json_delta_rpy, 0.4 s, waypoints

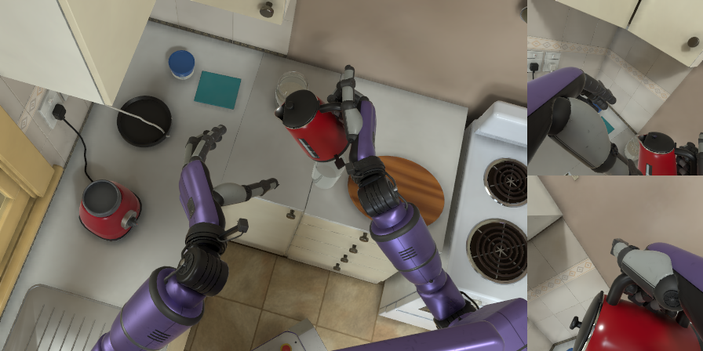R 821 -426 344, 87 37 -34, 44 -88 17, 0, tips 94 175 136, 39 85 132, 9 86 122, -21 84 113, -51 85 121. L 719 -138 472, 25 -84 -49, -96 -28 -1, 159, tips 26 11 218, 37 -174 219, 7 -175 219, -22 -175 213, -48 -172 185. Camera 277 131 1820, 27 -20 -94, -49 -87 5

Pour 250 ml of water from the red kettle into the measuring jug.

{"right": {"position": {"x": -32.6, "y": -79.4, "z": 4.5}, "rotation": {"roll": -6.7, "pitch": 3.9, "yaw": 10.9}, "index": {"index_x": 0.3, "index_y": -1.3, "index_z": -4.0}, "middle": {"middle_x": 0.0, "middle_y": -0.1, "middle_z": -3.5}, "ring": {"ring_x": 0.0, "ring_y": -0.2, "ring_z": -2.6}, "little": {"little_x": 0.0, "little_y": 0.1, "little_z": -1.4}}, "left": {"position": {"x": -19.0, "y": -34.1, "z": -92.2}, "rotation": {"roll": 2.2, "pitch": 1.1, "yaw": -3.8}, "grip": 0.91, "thumb": {"thumb_x": 0.1, "thumb_y": -2.6, "thumb_z": -0.8}, "index": {"index_x": 0.0, "index_y": 1.0, "index_z": 0.0}, "middle": {"middle_x": 0.0, "middle_y": 2.0, "middle_z": 0.0}, "ring": {"ring_x": 0.0, "ring_y": 2.6, "ring_z": 0.0}, "little": {"little_x": -0.2, "little_y": -0.8, "little_z": -0.6}}}
